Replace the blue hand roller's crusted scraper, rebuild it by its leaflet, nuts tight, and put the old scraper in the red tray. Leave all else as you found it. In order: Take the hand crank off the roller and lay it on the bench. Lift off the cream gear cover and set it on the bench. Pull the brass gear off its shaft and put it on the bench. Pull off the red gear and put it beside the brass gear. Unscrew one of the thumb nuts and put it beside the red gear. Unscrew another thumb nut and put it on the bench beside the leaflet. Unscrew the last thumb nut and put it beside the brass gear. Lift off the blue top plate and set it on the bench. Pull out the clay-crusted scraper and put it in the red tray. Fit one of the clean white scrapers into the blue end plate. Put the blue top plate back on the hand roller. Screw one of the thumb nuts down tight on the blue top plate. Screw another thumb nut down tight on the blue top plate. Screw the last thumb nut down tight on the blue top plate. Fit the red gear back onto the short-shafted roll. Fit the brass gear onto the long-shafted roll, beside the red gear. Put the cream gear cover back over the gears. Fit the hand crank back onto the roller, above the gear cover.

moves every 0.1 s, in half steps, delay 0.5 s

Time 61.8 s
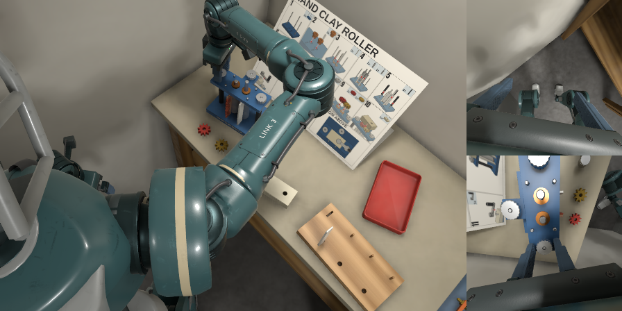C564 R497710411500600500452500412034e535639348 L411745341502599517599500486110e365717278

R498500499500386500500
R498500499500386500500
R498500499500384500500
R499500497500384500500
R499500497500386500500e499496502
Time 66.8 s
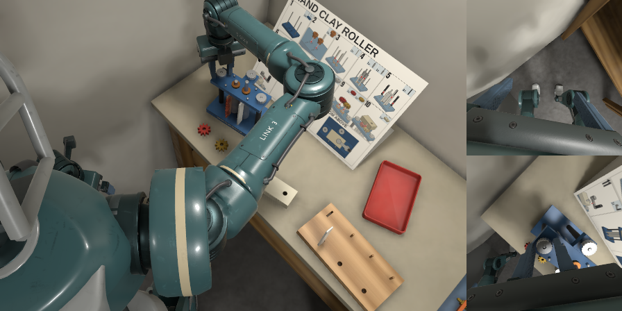C564 R496710411500600500598500518034e535641348 L411745342502599517599500486110e365717278

R500500500500610500500
R500500500500610500500
R500500500500610500500e497494501 Le500502500
R500500500500610500500
R500500500500606500500
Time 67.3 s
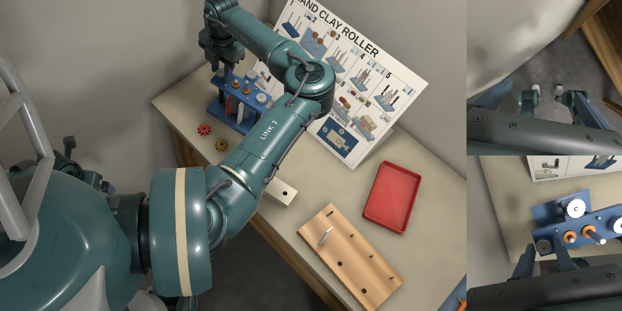C564 R496710411500600500561500421034e535640348 L411745342502599517599500486110e365717278

R500500500500582500500
R500500500500552500489
R500500500500510500500
R500500500500472500500
R500500500500432500500
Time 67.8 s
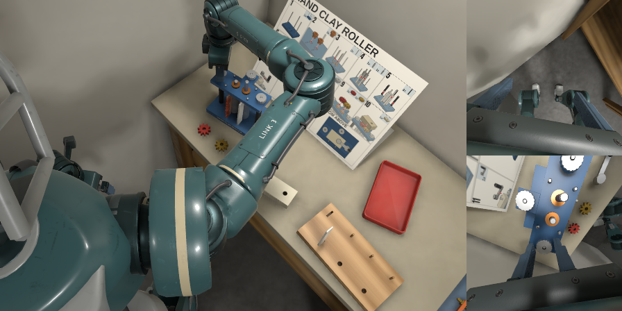C564 R497710411500600500468500405034e535639348 L411745341502599517599500486110e365717278

R500500500500404500500
R500500500500388500500e501500498
R500500500500386500500
R500500500500384500500
R500500500500386500500
